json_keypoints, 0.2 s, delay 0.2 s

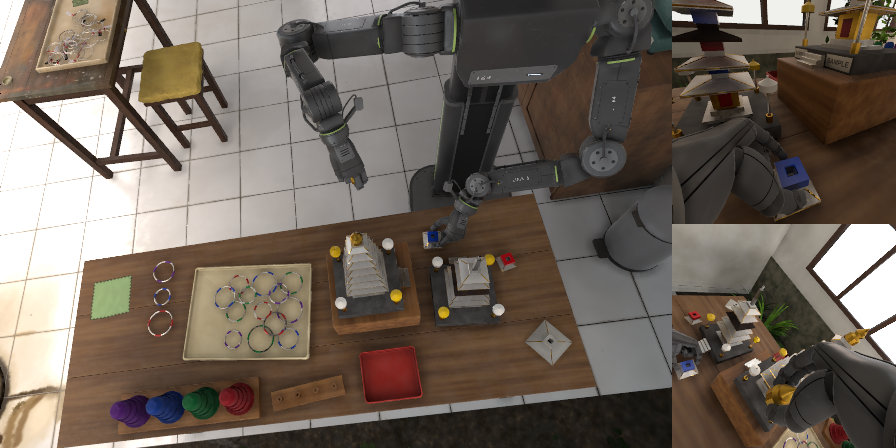R 372 -373 1173, 0 0 -100, 89 45 0, 18, tips 13 24 104, 20 54 105, 6 55 105, -9 36 47, -18 35 43. L 384 -175 832, 1 -65 -76, -100 -3 1, 25, tips 12 -13 104, 13 -65 105, 5 -37 55, -8 -34 49, -18 -33 44. Base. Camera 896 -281 2073, -41 -14 -90, -3 99 -14
{"right": {"points": [372.4, -373.6, 1293.4, 355.0, -381.8, 1173.4, 389.0, -364.8, 1173.4], "thumb": [13.0, 23.8, 104.2], "index": [19.9, 53.8, 104.8], "middle": [5.9, 55.0, 104.7], "ring": [-8.9, 36.0, 46.6], "little": [-18.3, 35.0, 42.7]}, "left": {"points": [383.0, -97.0, 923.9, 361.5, -175.3, 832.7, 406.4, -174.0, 832.0], "thumb": [12.1, -13.4, 104.2], "index": [12.5, -64.6, 105.5], "middle": [5.4, -37.1, 54.7], "ring": [-7.9, -34.1, 48.8], "little": [-18.2, -33.1, 44.4]}, "base": [0.0, 0.0, 0.000]}

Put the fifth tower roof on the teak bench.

{"right": {"points": [372.4, -373.6, 1293.5, 361.8, -378.4, 1173.5, 382.3, -368.2, 1173.5], "thumb": [13.3, 35.8, 100.9], "index": [18.2, 49.1, 103.7], "middle": [5.4, 48.9, 102.8], "ring": [-9.1, 36.3, 46.3], "little": [-17.8, 34.5, 43.1]}, "left": {"points": [383.0, -91.7, 930.2, 359.7, -170.0, 839.0, 408.3, -168.6, 838.3], "thumb": [12.2, -10.6, 104.1], "index": [12.5, -67.2, 105.4], "middle": [5.4, -36.3, 62.1], "ring": [-8.8, -34.0, 54.8], "little": [-17.3, -33.2, 48.5]}, "base": [-0.1, 0.0, 0.000]}
